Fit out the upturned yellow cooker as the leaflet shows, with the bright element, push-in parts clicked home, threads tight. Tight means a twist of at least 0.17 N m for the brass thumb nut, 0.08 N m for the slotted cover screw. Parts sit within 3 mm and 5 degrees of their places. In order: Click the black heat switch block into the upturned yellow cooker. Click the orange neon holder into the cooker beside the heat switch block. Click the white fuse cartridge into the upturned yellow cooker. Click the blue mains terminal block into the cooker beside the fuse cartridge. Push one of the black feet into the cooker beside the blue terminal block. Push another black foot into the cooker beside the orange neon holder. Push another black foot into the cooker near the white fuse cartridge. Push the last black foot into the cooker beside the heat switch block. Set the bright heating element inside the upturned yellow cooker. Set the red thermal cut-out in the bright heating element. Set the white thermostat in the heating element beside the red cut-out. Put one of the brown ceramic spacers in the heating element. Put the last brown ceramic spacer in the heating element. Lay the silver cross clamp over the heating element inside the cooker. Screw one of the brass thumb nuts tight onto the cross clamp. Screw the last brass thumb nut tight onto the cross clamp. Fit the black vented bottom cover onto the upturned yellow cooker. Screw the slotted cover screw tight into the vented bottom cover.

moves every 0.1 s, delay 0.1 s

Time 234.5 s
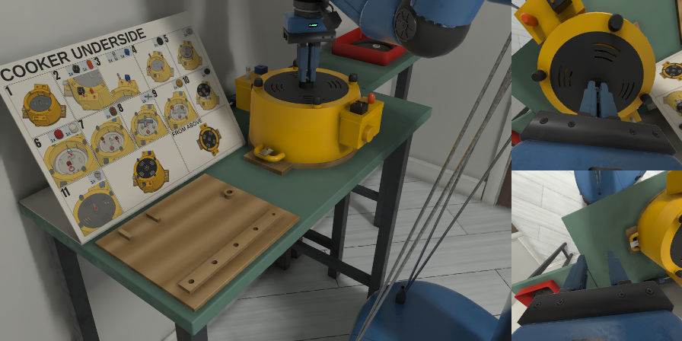C533 R575587524500600500425500434038e631549470 L523596486500600500400500504009e556546414

L500500501500558500500
L500500500500558500500
L500500500500558500500
L500500500500558499500
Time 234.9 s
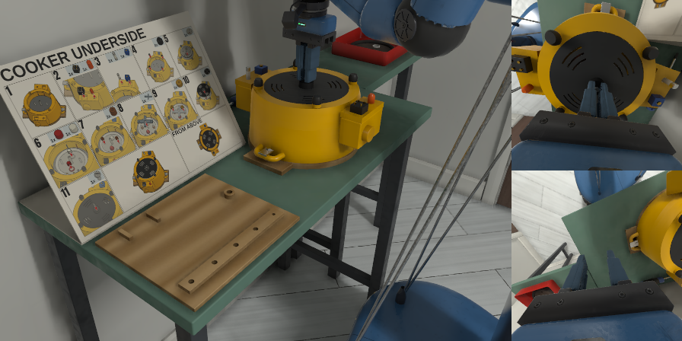C533 R575587524500600500425500434038e631549470 L523596486499600500450500586009e556546414

L500500500500558499500
L500500500500558500500
L500500500500558500500
L500500500500558500500
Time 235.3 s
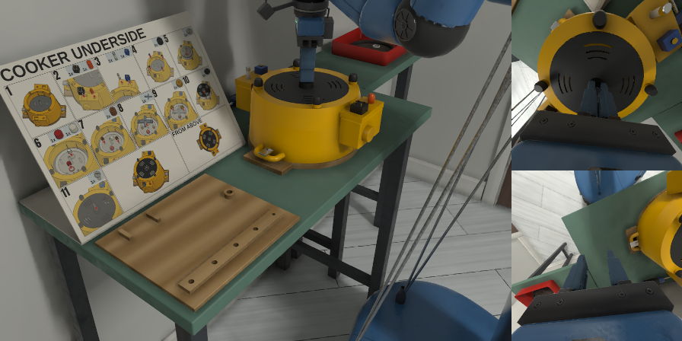C533 R576587524500600500425500434038e631549470 L523596486500600500525500597009e556546414

L500500500500554500510
L500500500500533500500
L500500500500511500500
hold
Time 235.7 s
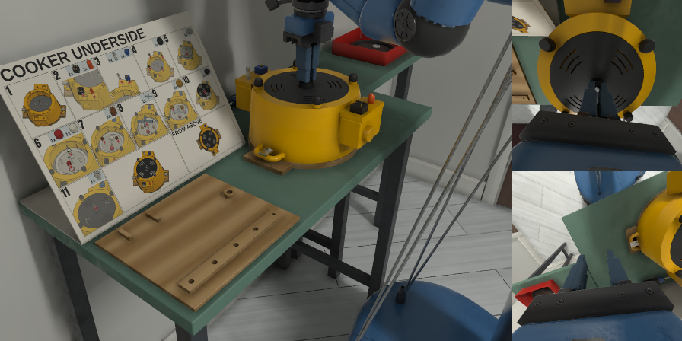C533 R576587524500600500425500434038e631549470 L523596486500600500577500564009e556546414

hold
hold
L500500500500496500500
L500499500500476500500
